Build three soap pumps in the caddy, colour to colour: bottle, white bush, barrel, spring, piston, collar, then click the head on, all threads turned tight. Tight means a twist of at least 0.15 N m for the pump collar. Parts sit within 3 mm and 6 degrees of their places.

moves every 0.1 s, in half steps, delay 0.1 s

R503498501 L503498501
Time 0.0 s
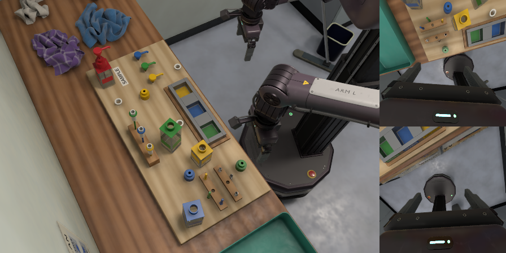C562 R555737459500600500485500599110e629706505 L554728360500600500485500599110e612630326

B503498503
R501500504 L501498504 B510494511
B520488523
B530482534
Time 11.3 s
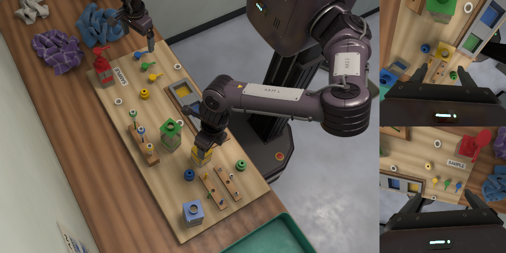C562 R462733459500600500424500565110e482653529 L521752367500600500562500578076e583648341

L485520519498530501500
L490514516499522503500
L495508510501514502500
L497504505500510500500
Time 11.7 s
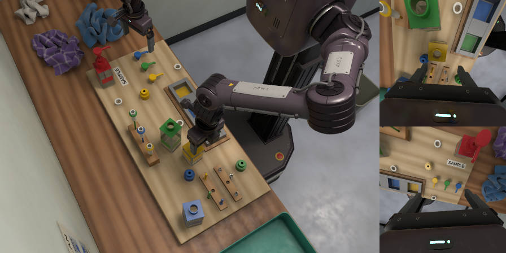C562 R462733459501600500424500565110e482653529 L518756371500600500577500564076e577649343

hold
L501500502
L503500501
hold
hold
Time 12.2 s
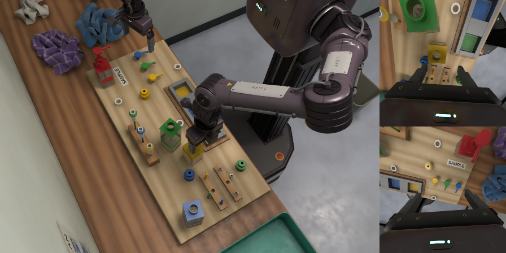C562 R462733459500600500424500565110e482653529 L517756372500600500579500561076e576650344

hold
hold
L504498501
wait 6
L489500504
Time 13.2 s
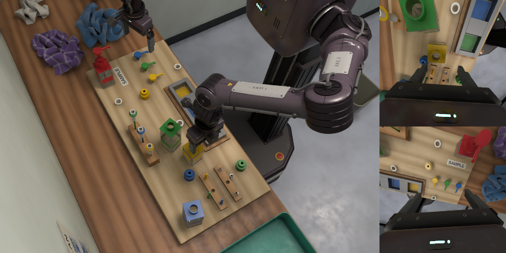C562 R462733459500600500424500565110e482653529 L518756372500600500579500561076e576650344

L475502506
L467514508502500499500
L469528508
L482544504
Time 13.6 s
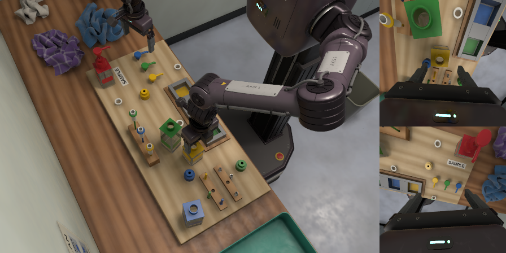C562 R462733459500600500424500565110e482653529 L512759373500600500579499561076e570652347

L496554501
L504546501
L504532501
L502518499
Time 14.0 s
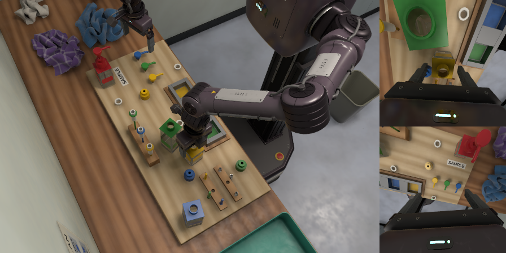C562 R462733459500600500424500565110e482653529 L510769373500600500579499562076e566658347

L502508499
hold
hold
hold
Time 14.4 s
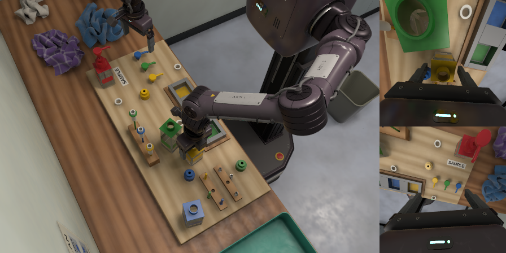C562 R462733459500600500424500565110e482653529 L510771373500600500579500561076e566659347

L503498501500500500474
hold
hold
hold
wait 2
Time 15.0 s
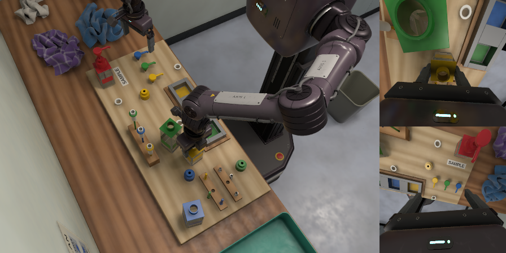C562 R462733459500600500424500565110e482653529 L510771373500600500579499561055e566659347

L502492499
L502478499
L506462506
L514450517501502502500
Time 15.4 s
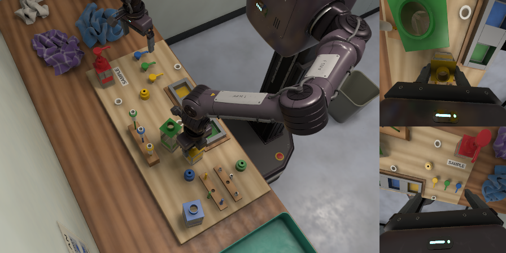C562 R462733459501600500424500565110e482653529 L510768373500600500579499561054e567657347

L526454536e512472498
L537466558501502502500e505478503
L543476577501504502500e497488505
L542482592501506504500e490494507
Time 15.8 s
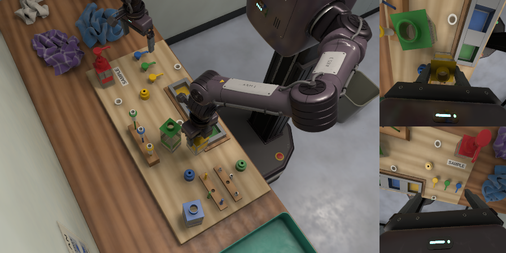C562 R462733459500600500424500565110e482653529 L515760381499600501580500560054e570652346

L532484603502506506500e472496519
L520484609502506506500
L505482610501506504500
L488482609501506504500
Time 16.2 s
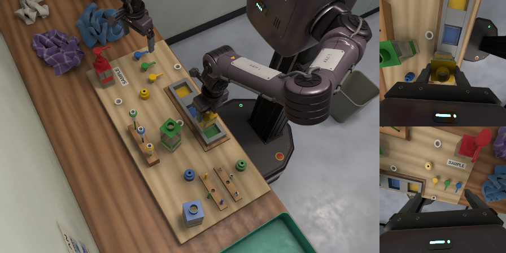C562 R462733459500600500424500565110e482653529 L522756405495600502583503556054e561651353

L470482604502506506500e434498565
L453482599502506506500e436500570
L444484587502504506500e444502570
L440490576502504506500e453504569
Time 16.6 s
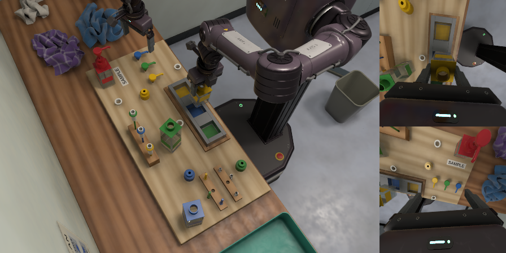C562 R462733459500600500424500565110e482653529 L515753425492600502585506553054e550651364

L441502560501504504500e461510563
L450518547501504504500e468518552
L463526530
L480526515
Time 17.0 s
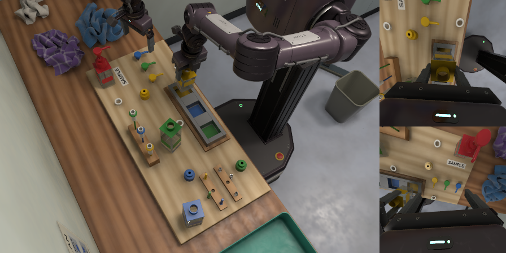C562 R462733460501600500424500565110e482653529 L502754440490599503586507551054e541653378

L493520504
L502512499
hold
hold
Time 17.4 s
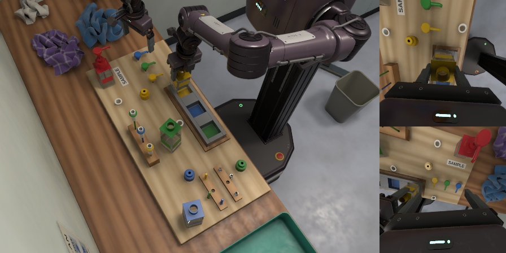C562 R462733459500600500424500565110e482653529 L499758442489599503586508550054e539656381

L503498501
hold
hold
hold
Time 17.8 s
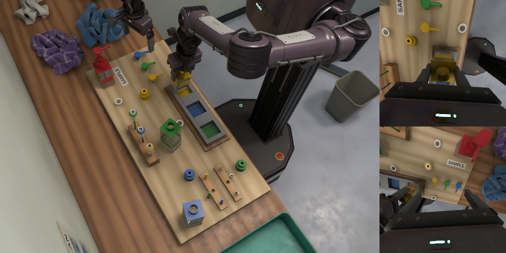C562 R462733459501600500424500565110e482653529 L499759442489599503586508550054e539656382

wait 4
R504498499
R505498496
hold
R504498499
hold
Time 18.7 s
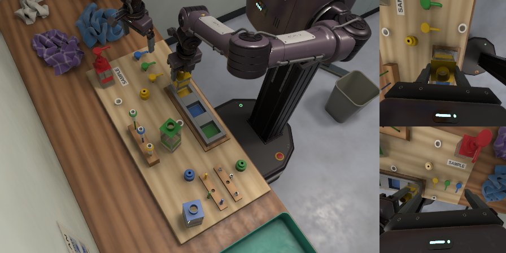C562 R462733459501600500424500565110e482653528 L499758442489599503586508550054e539656382

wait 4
L510504493
L517508488501502502500
L518510490
L515510493500500500500
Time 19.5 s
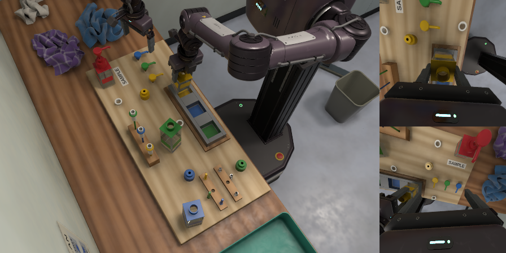C562 R462733459501600500424500565110e482653528 L501760440488599504586508550054e540657379

L511508496
L508506498
L510504497
L513504496
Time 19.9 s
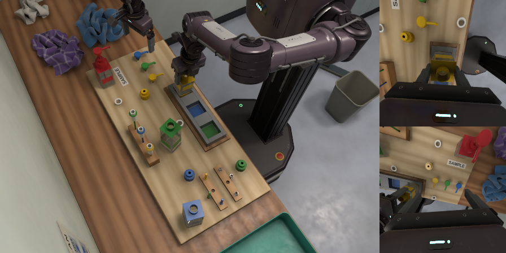C562 R462733459501600500424500565110e482653528 L503762440488599504586508550054e540658379

L508508498498500494500
L500514500496500489500
L496522501495500485500
L494526502495500483500
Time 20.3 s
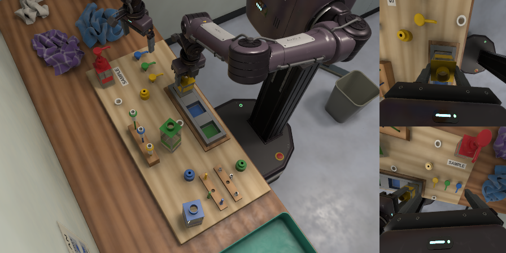C562 R462733459501600500424500565110e482653528 L503764440493600502586504550054e538660382

L496522501
L498516501
hold
L502502499500500500500
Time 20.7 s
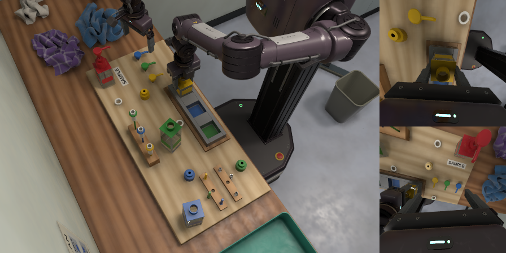C562 R462733459501600500424500565110e482653528 L501769440500600500587500550055e537663385

hold
hold
L502502499500500500511
hold
hold
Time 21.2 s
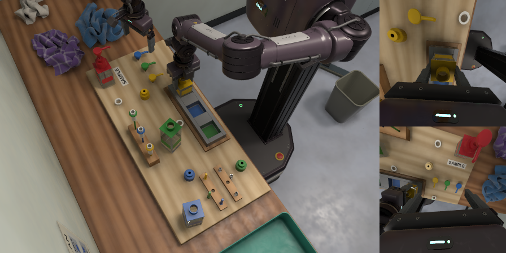C562 R462733459500600500424500565110e482653528 L501769440500600501587499550054e537663386

hold
hold
hold
R506496498501500502466 L504494501
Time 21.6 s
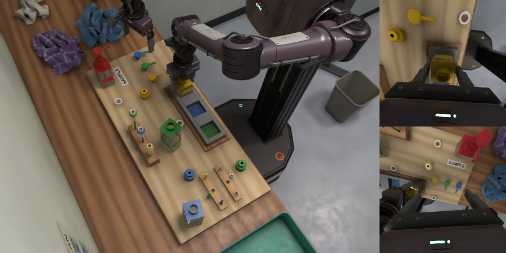C562 R462733459501600500424500565110e482653528 L501769440500600500586499550065e537663386

R508498491e499490490 L504482499
R509500482e496490482 L504468499500500500510
R512502473500500500500e496484474 L503450497
R516502465e497478465 L503438491
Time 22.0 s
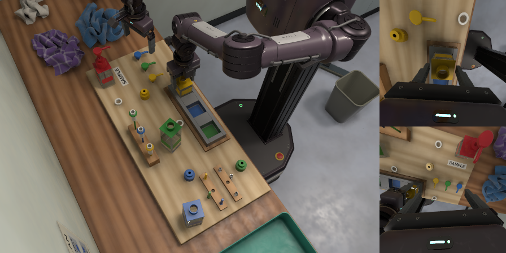C562 R463733457500600500424500565104e481652527 L501766440500600500587500550065e537661385

R520502458e499470456 L504440474501502502500
R524504450e500466448 L506454454500504500500
R526506442e500474439 L509468428500504500500
R527506439e499488437 L511476408500506500500e538472442
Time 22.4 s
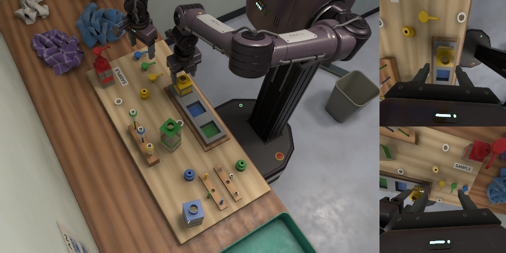C562 R467734447500600500424500565076e481644514 L502753433500600500587500548066e542652376

R528506437e498498440 L509476396500506500500e545472437
R528506437e497504438 L511474394500506500500e552478438
R529508438e501506437 L511476394500506500500e552480444
R528506437e503508436 L511478396500506500500e551482450
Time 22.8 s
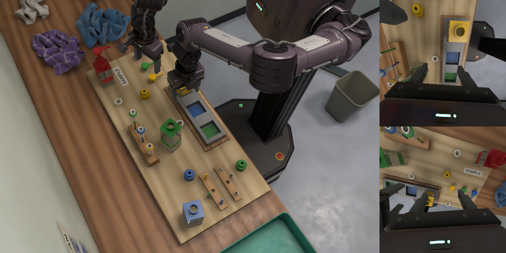C562 R472736435500600500424500565076e481644504 L503749413500600501589500545075e551647365

R528506437e507508435 L511484394500506500500e549488455
R528506437 L511494394498506501500e545494463
R528508437 L510500392498508501500e542498468
R528508435 L510500392500508500500e539500471
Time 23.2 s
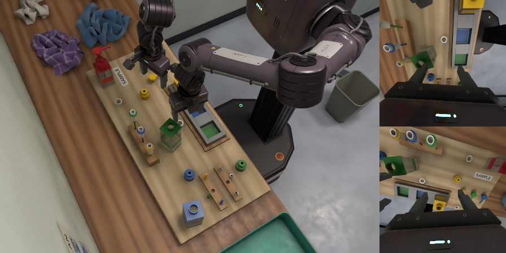C562 R477738420500600500424500565076e482645491 L505746390500600501591500541075e563644354

R534508422 L509500390500506500500e536504474
R540510408498500501500 L509502390498506501500e535520470
R539512406 L510502392498506501500
R537510413 L510502392500506500500e521522481
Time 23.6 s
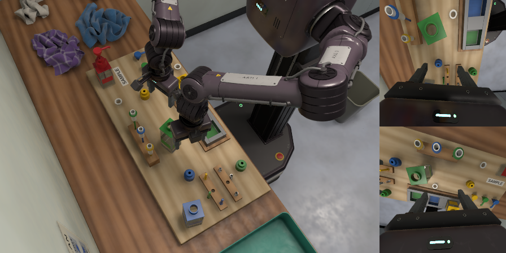C562 R484740403500600500424500565076e488648474 L506746365500600501593500536075e573645347

R530512436 L508502393497506499500e516524484
R518514459 L509500395497506499500
R508512479 L508500399498508501500
R505506490 L507500403498508501500e496522495
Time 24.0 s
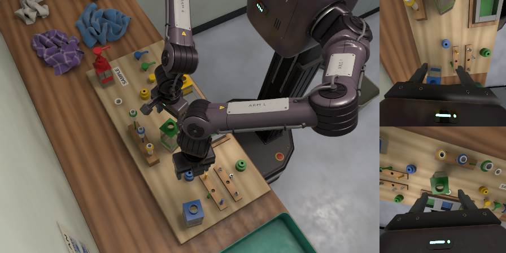C562 R491744386500600500424500566076e497653458 L508747338500600500595500531075e578650343

R504502499 L508506420e489528497
R503500501 L507512441500504500500e484520503
R501500504 L505512463
L502506480
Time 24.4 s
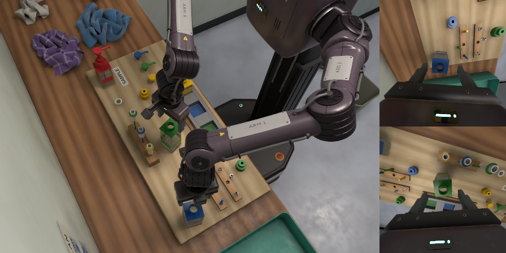C562 R491745385500600500424500565076e497653457 L510749321500600501596499527075e577654342

L502502493498500501500
L502500499
L503500501
hold
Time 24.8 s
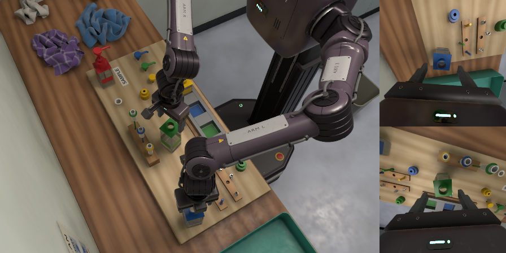C562 R491745385500600500424500565076e497653457 L510750319500600500596500526075e577654342

hold
hold
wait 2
R500498508 L500496506
R499498509
